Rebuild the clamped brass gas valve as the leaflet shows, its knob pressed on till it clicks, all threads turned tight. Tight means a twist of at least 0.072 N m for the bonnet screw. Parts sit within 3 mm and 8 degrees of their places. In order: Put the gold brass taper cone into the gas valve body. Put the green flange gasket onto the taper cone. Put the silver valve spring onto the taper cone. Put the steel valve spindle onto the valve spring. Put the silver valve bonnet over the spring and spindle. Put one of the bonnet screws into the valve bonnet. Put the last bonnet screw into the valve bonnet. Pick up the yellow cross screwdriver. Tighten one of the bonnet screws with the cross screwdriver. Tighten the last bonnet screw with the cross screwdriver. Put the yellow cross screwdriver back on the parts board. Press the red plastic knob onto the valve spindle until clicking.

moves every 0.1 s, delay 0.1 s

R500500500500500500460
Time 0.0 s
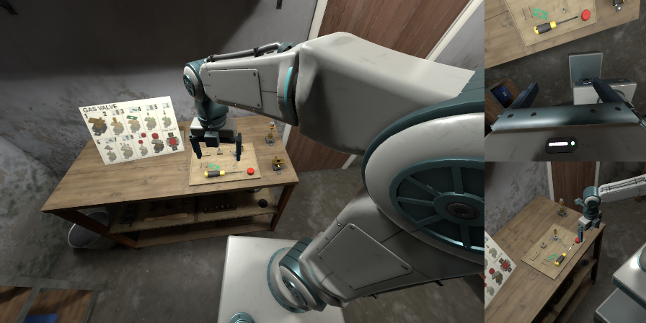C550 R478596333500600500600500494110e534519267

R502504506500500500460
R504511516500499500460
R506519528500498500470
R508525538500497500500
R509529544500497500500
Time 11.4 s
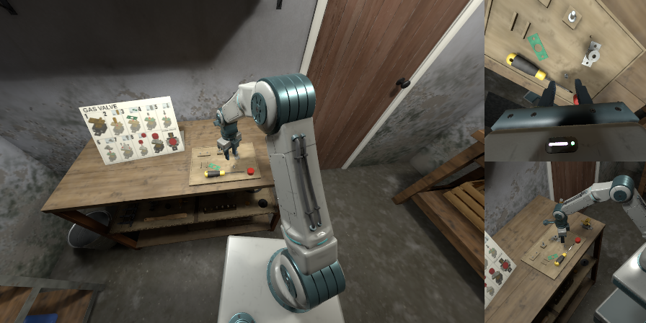C550 R476652384500600500562500579038e512543322

R449518499500483500500
R461522500500486500500
R473523500501489501500
R486519500501494501500
R494512500
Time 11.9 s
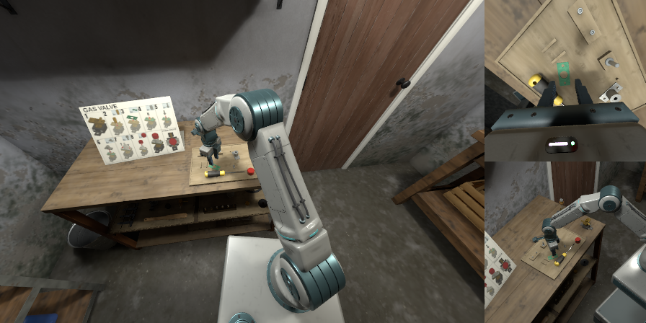C550 R459663384500600500543500590038e503553327

R498505500500499500500
hold
hold
hold
hold
R501505500500501500500
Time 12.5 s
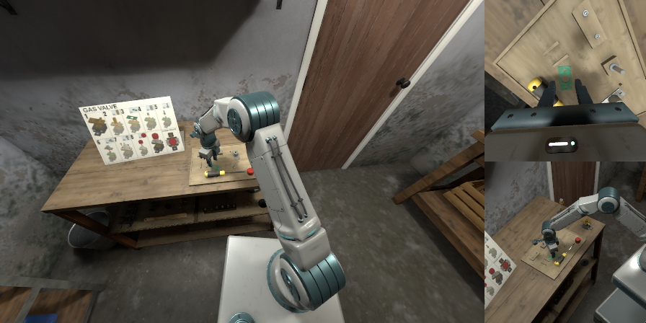C550 R458664384500600500542500591038e503554328

R502510499
R502516499500501500500
R501516499
R501515500
R501510500
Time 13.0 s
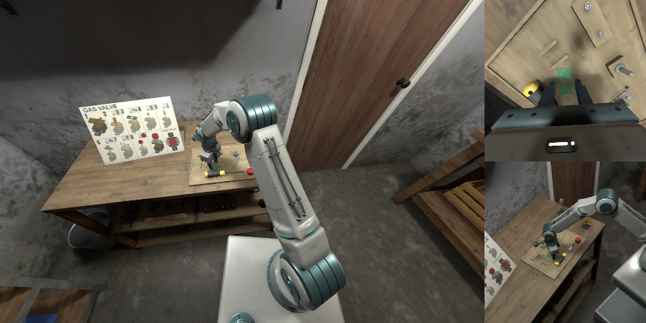C550 R458670383500600500543500590038e502557330

R501505500
hold
hold
R500500500500500500485
hold
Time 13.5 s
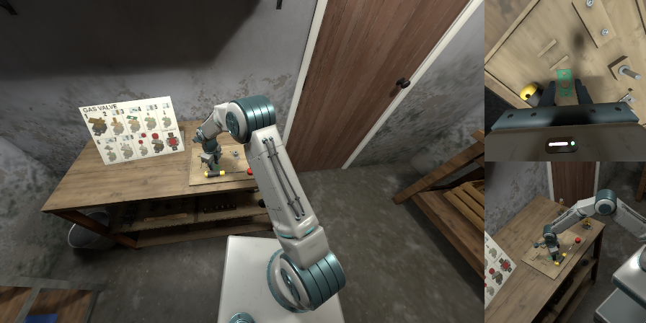C550 R459672383500600500543500590037e501557330

hold
hold
R500500500500500500494
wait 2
R501488500
R503475500500499500500
R510461500500497500500
R520458499500495500500
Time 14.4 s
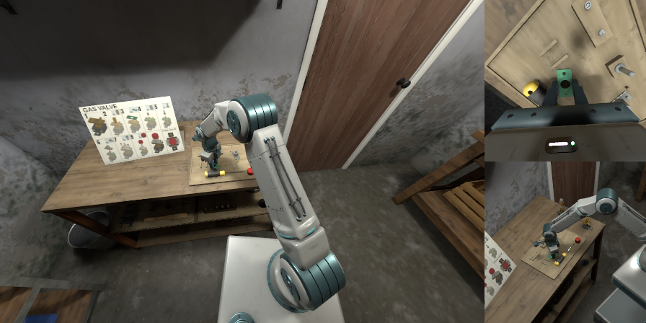C550 R459667384500600500543500590027e503555329

R534461500500493500500e525473483
R546469500500490500500
R554478500499489500500
R558483501499489500500
R559488501499489500500
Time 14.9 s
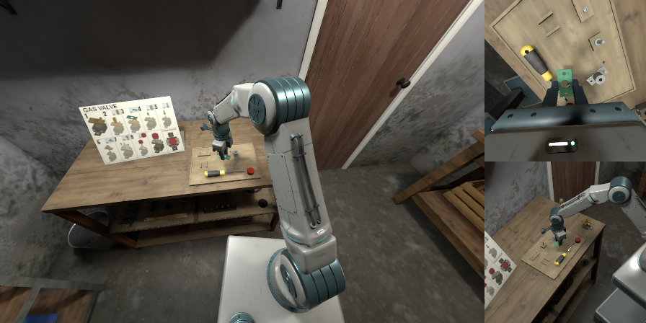C550 R479649384500600500528500596027e519541321

R560490500500489499500
R560493500500489499500
R560494500500489500500
R561496501500489500500
R561498501500489500500
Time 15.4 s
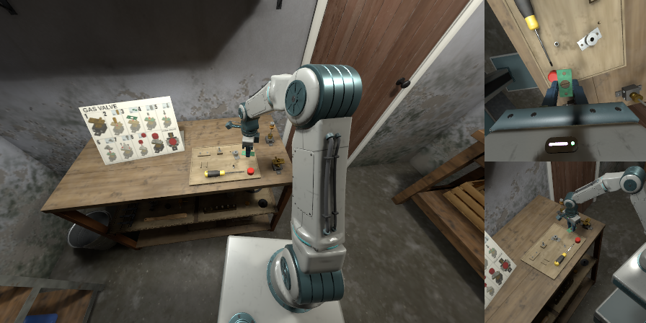C550 R506645384500600500511500599027e532536317

R560501500500489499500
R558505500499489499500
R551509500499490500500
R542513501500492500500
R527514500500495500500
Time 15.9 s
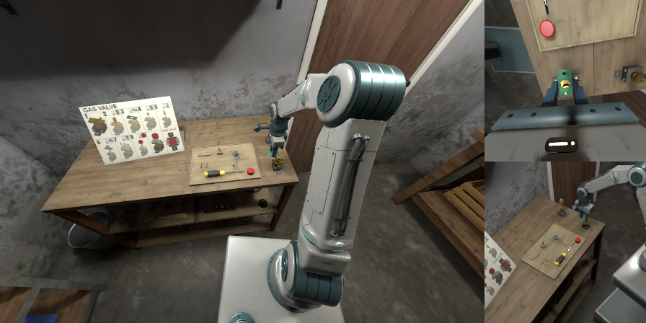C550 R537647385500600499490501600027e547536315

R513510500
R504505500
R501502500
hold
hold
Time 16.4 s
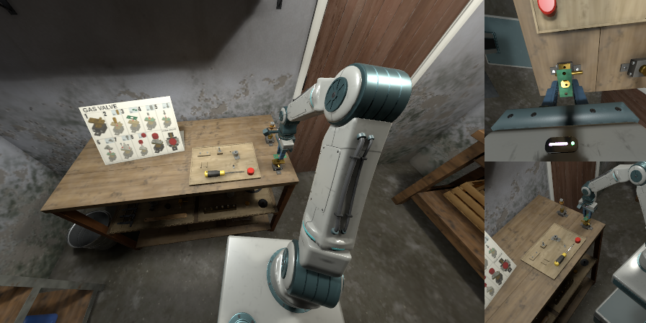C550 R543651385500600500487500599027e548537317

hold
R500502500500499500500
R500505501
R500509501
R500512501
R500513500
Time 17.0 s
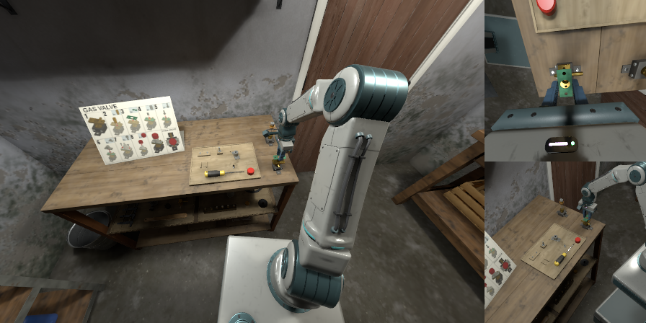C550 R542653385500600500486500599027e549538318

R500512500
R500509500
R500506500
hold
hold
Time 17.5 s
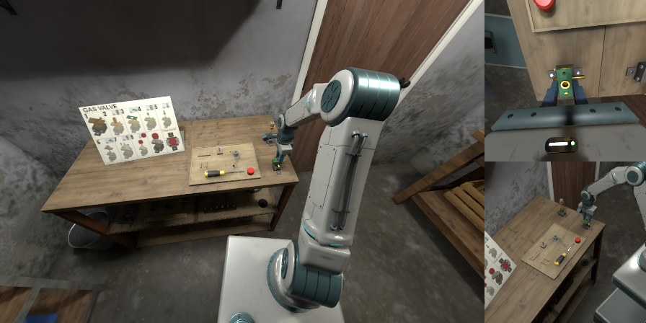C550 R542658385500600500486500599027e549540321

hold
R501502500
R501504500
R500505500
R500504500500500500518
hold
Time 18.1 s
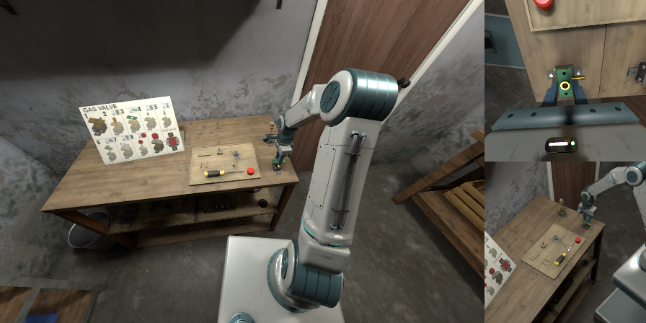C550 R542660385500600500486500599039e549540322

hold
R500500499
R500499499
R497490500500503500500
R494481500500506500485
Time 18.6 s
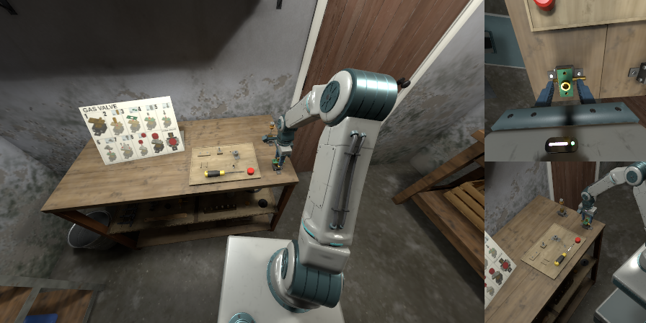C550 R542659385500600499488500599045e549540321

R484475499501513500500
R474476499501521500500
R462482499500528500500
R455489499500533500500
R452496498500535500500
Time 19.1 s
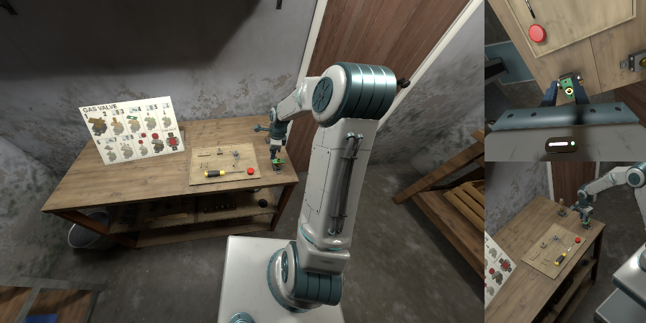C550 R528649384500600500526500597030e539536316

R451499498500535500500
R451503498500535500500
R451505498500535500500
R451507498500535500500
R452509498500535501500
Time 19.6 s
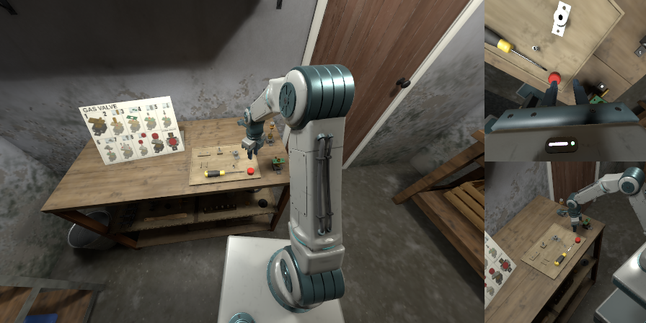C550 R506650383501600500572500569030e527536317

R455515498500534501500e466511505
R459519499500533500500
R468522499500528500500
R478522500501521500500
R489517499501513500500
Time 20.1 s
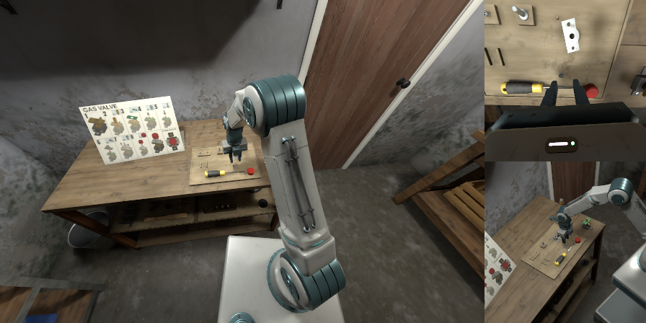C550 R487659382500600500598500522030e511542320

R495510499
R499504500500502501500
hold
hold
hold
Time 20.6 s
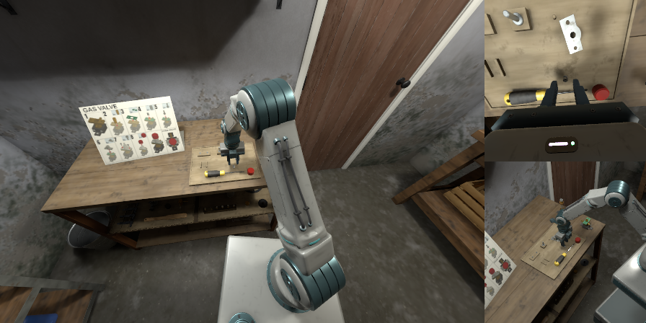C550 R485663382500600500599500513030e508545321

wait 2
R500504499
R500508499
R500511499
R500511499
R500509499
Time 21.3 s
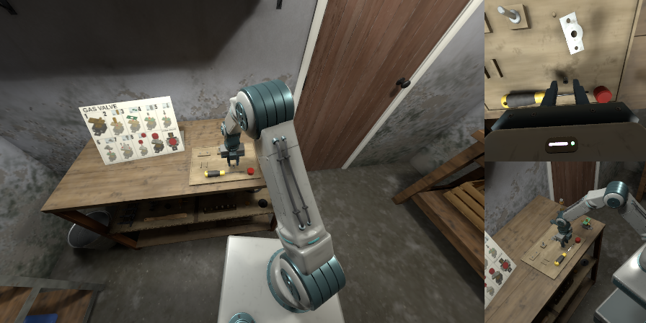C550 R485666382500600500599500513030e507546323

R500507500
R500504500
hold
hold
R500500500500500500476
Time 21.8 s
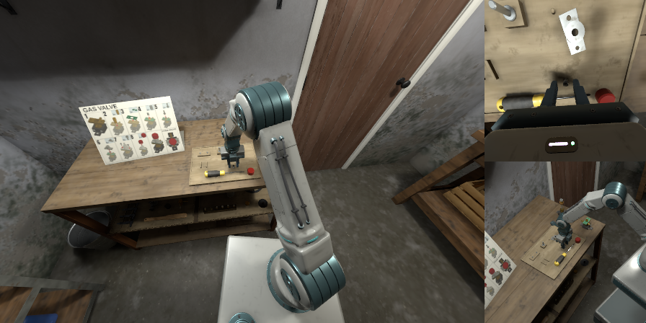C550 R485668382500600500599500513030e507547324

hold
hold
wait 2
R500499500500500500497
R500499500500500500497
hold
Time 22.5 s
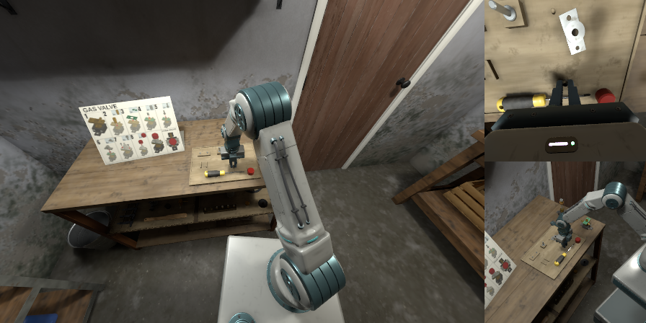C550 R484668382500600500599500513010e507547324

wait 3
R501488500
R503474500
R509461500
R518457500
R532460501
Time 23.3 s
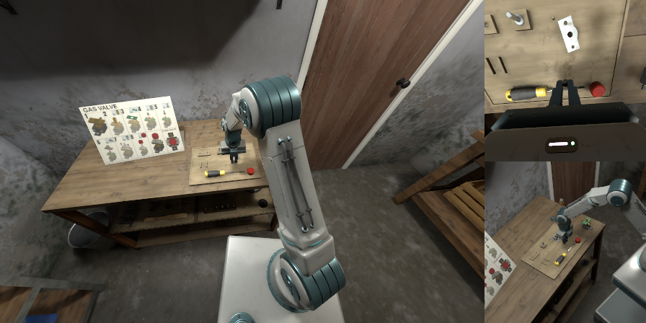C550 R487657382500600500599500513010e509543320

R544466501
R553476502
R556483503
R558489502
R559492502
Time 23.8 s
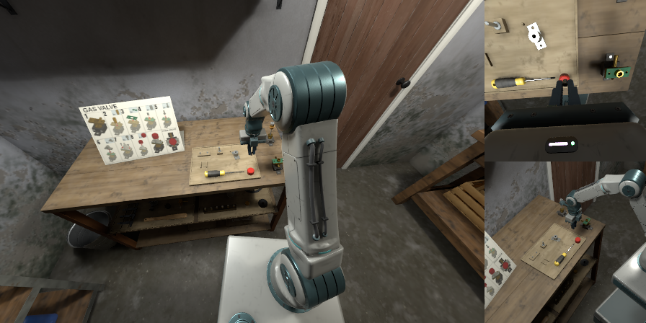C550 R513643383499600500599501513010e524534312

R560497502
R558502502
R550509502
R540514502
R525514501
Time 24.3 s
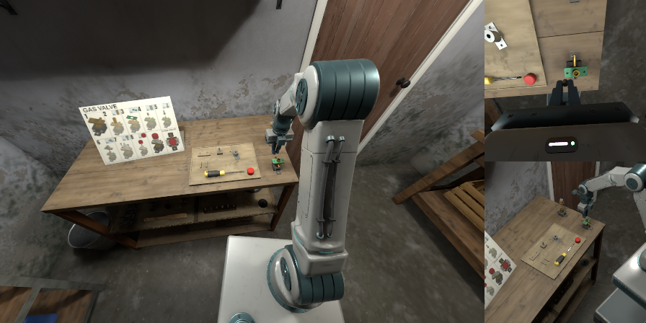C550 R539645384499600500599501513010e534534314

R513511501
R504505500
hold
R500500500
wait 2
R500502500503500500500
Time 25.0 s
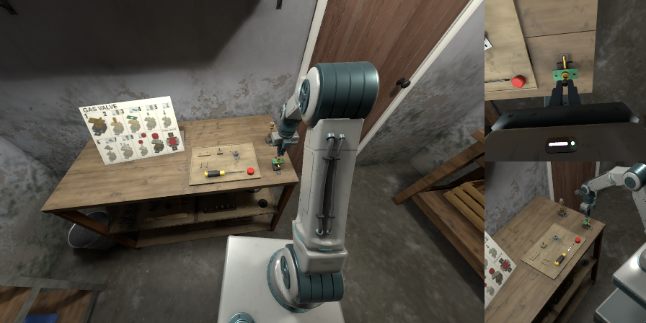C550 R542648385500600500599500513010e535535316

R501505501506500500500
R501507500510500501500
R500508500513500502500
R500508500514500502500
R500508499513500502500
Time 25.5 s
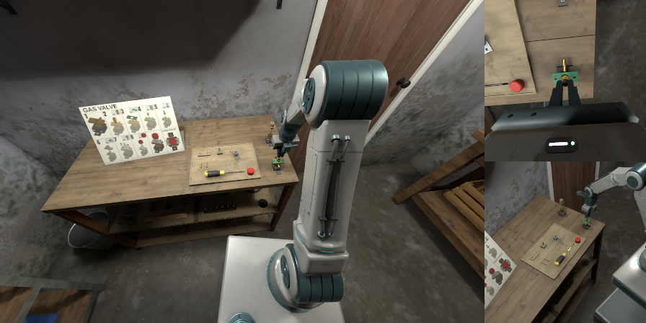C550 R543651385499599512599500513010e536533313

R500507500509500501500
R500505499505500501500
R500503499
R500502498
R500502498
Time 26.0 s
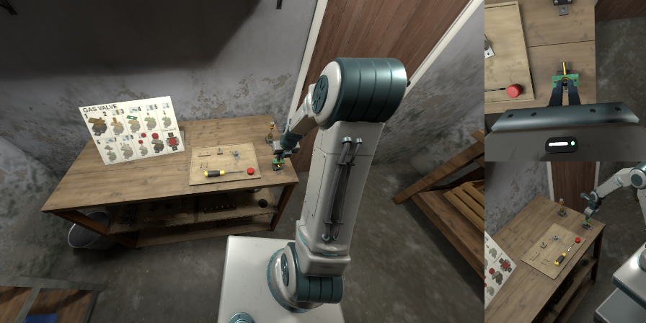C550 R543654384497597526599500513010e539532310

hold
R500502499498500500500
R500501500496500499500
R500502501491500499500
R500501502487500498500
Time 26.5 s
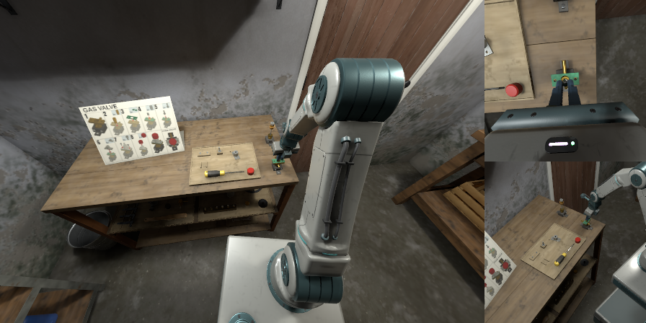C550 R542655384497597522599500513010e538533312

R500501503484500498500
R500501503484500497500
R500501502489500498500
hold
hold
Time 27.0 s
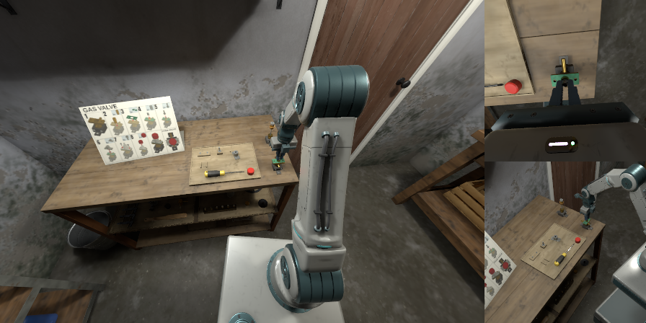C550 R543655385500600499599500513010e535538320

hold
hold
R500501500
R500502500
R500503500
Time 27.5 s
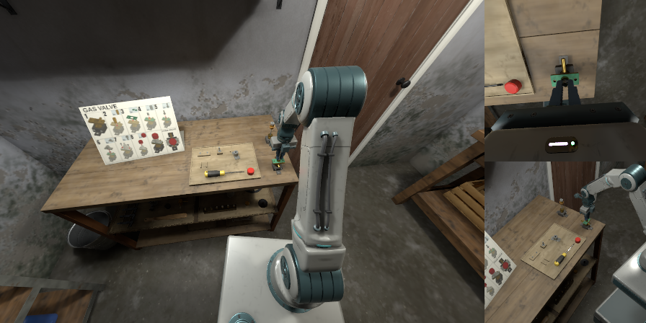C550 R543655385500600500599500513010e535538320

R500503500500500501518
hold
R500501500
hold
R499499500
R496491501
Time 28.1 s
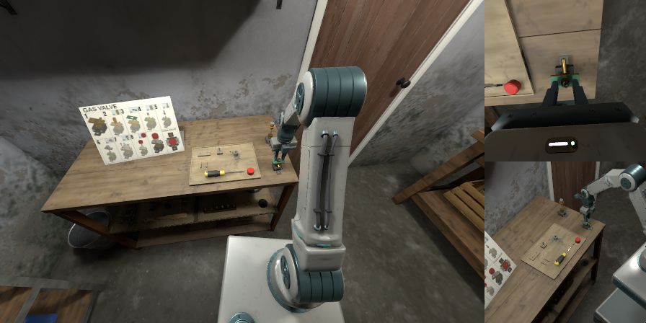C550 R542656385500600500599500513028e535538320

R491482503
R479477506
R467478510
R456484514
R450490516
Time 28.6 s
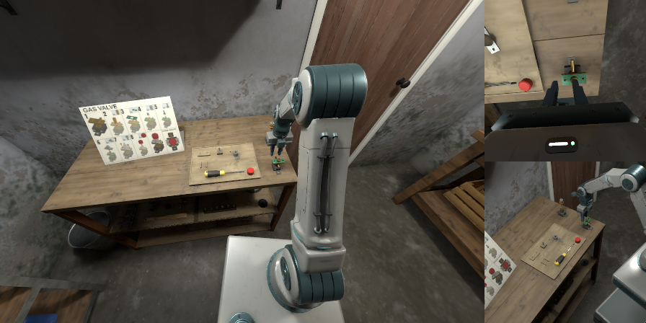C550 R535649387500600500599501513028e532536318

R447495516e473509507
R446497516e473511509
R446499516
R446500517
R446502517501500500500
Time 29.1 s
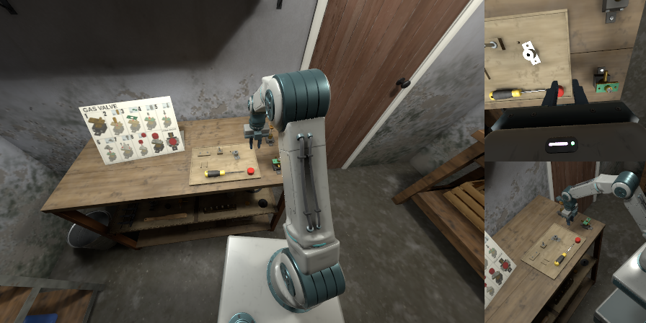C550 R506646396500600499599500513028e518542322

R446503517
R446505516
R447506517500500500500
R448510516
R451513515
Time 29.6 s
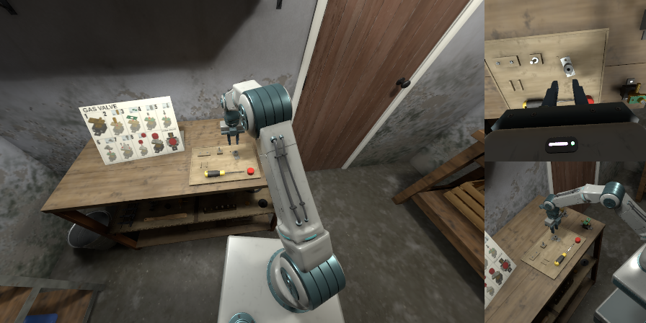C550 R482647403500600500599500513028e507551328

R460517512
R471518509
R484515505
R493509503
R498504501
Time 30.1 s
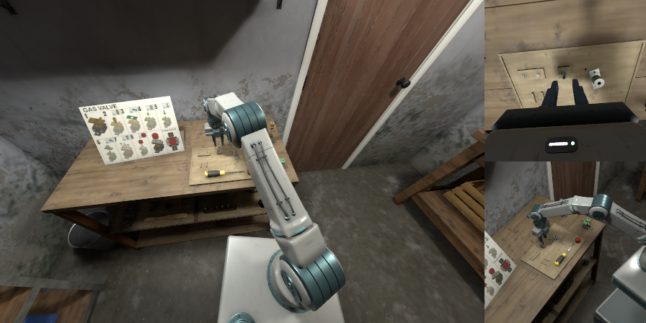C550 R464656409500600499599500513028e498565334

hold
hold
hold
hold
R501504500
R501509501
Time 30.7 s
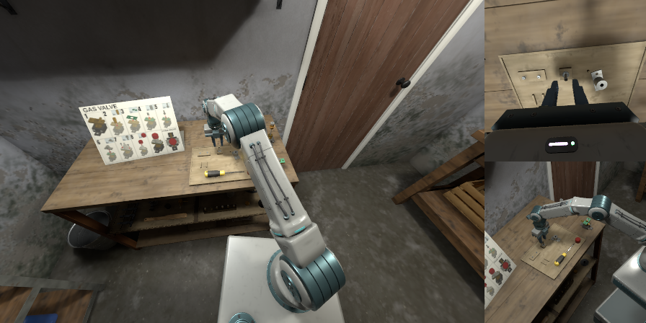C550 R463656409500600500599500513028e497565335

R501514501
R500515501
R500512500
R500508500
R501504499
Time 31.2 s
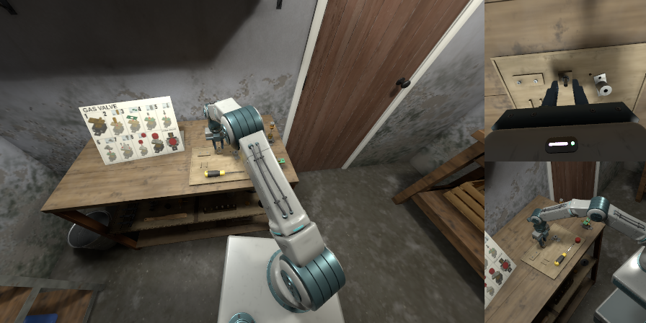C550 R463663409500600500599500513028e497568336

hold
R500500500
R500500500500500500479
hold
hold
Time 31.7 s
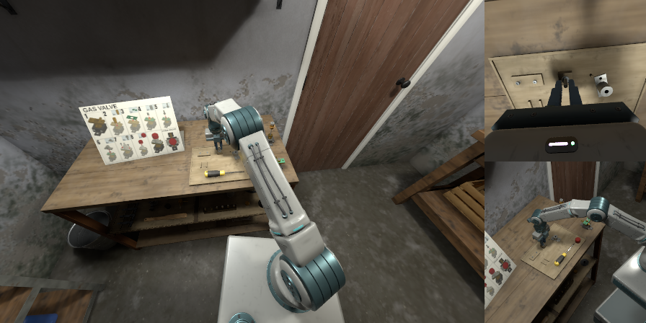C550 R464663409500600500599500513007e497568336

hold
hold
R500500500500500500497
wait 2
R500497500
R500492500
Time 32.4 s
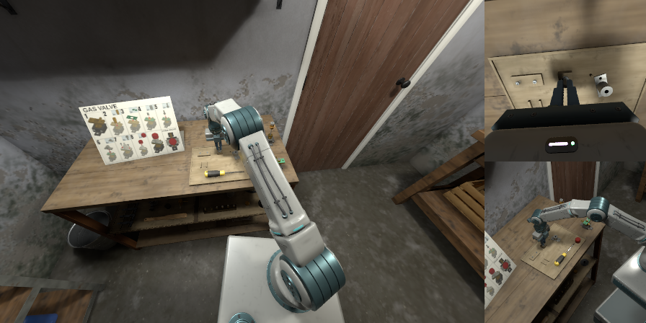C550 R464663409500600500599500513007e497568336

R501484500
R503476499
R509467497
R518462495
R531464490
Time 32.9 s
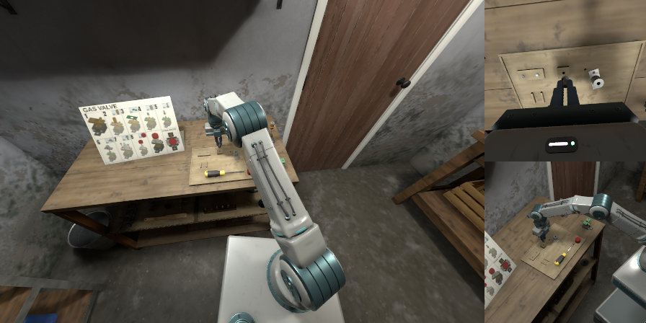C550 R467650408500600500599500513007e500561333

R542470487
R551477484
R555483483
R556488482
R556490482
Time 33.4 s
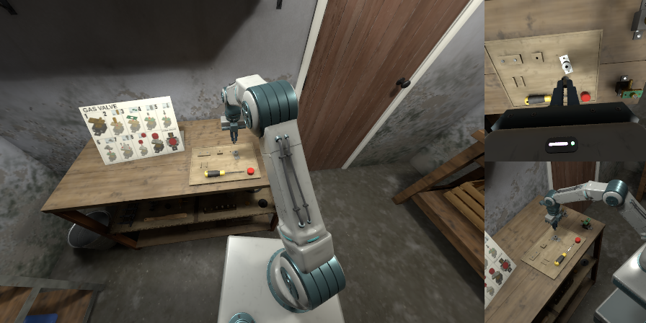C550 R488640401500600500599500513007e510547325

R557492482
R557494482
R557497482
R557499482
R557502482
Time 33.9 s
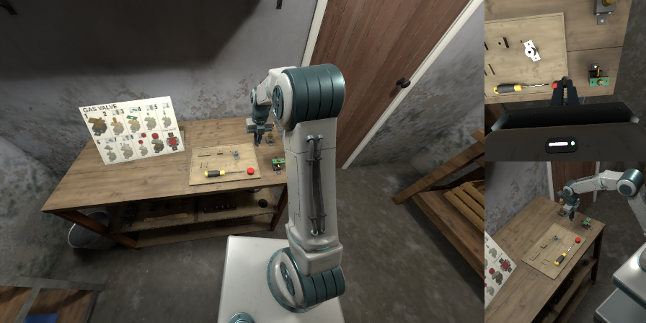C550 R520637392500600500599500513007e526535315

R555504482
R548509484
R539513488
R525514493
R513510497
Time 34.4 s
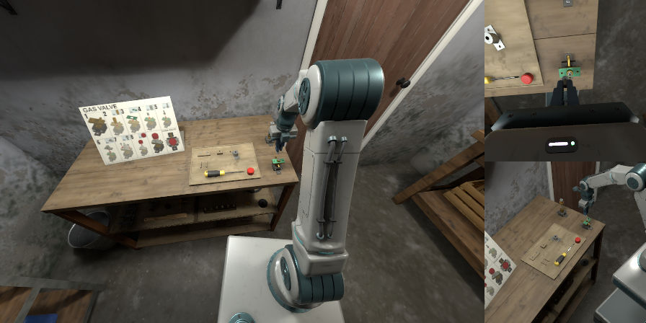C550 R541642385500600500599500513007e534533313

R504506498e497501502
hold
hold
hold
hold
R499501500
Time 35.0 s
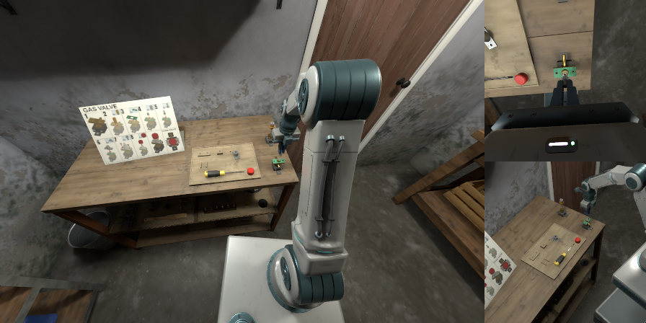C550 R543643385500600500599500513007e534534313

R499504500
R500507499
R500509499
R500509499
R500509500
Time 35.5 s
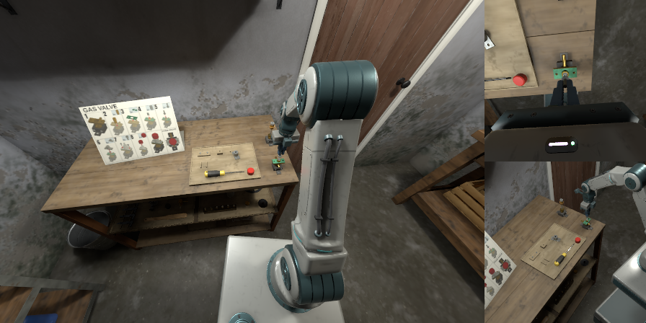C550 R542647384500600500599500513007e534535315

R500507500
R500505500
hold
R500501500
hold
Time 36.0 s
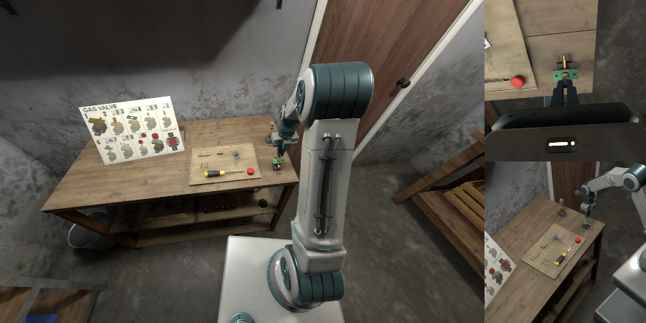C550 R542649384500600500599500513007e534535316

hold
R500501500
R500502500
R500503500
R500503500500500500518
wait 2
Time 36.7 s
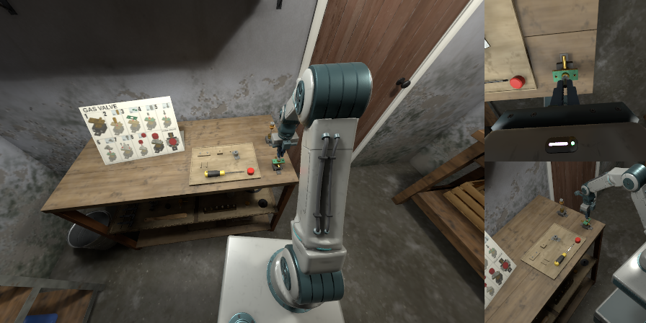C550 R542650384500600500599500513025e534536317

hold
R500498500
R497489501500502500500
R492480503500506500523
R480475507500513500500
R468478511500521500500
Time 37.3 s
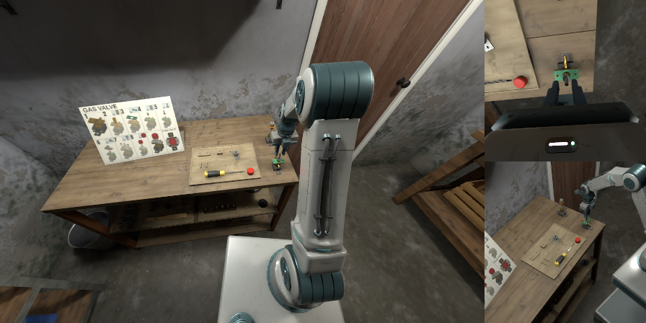C550 R541646385500600500600500510036e533535315

R456486516500527500500
R448495519500531500500
R445503520500532500500
R444508520500533500500
R446512519501533500500
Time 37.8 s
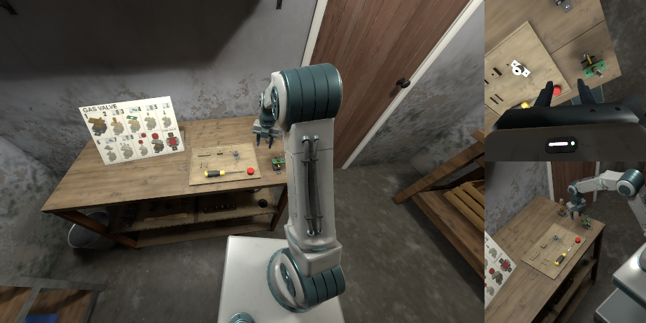C550 R517641393500600499592499460048e518539318

R447517519501533500500
R449523518501533501500
R454528517500532501500
R464531513500528500500
R474532510501523500500
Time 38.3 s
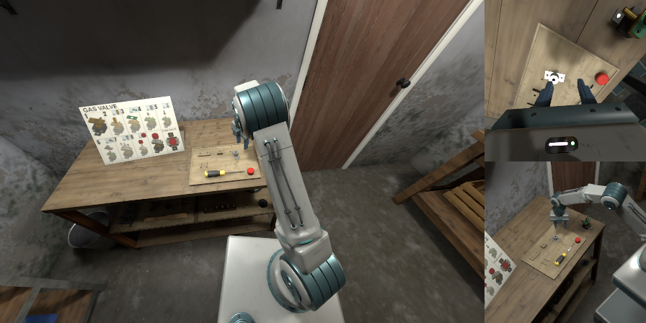C550 R494650402500600500560500420048e505550325

R485525505501515500500
R493516503501508501500
hold
R501502500500501500500
hold
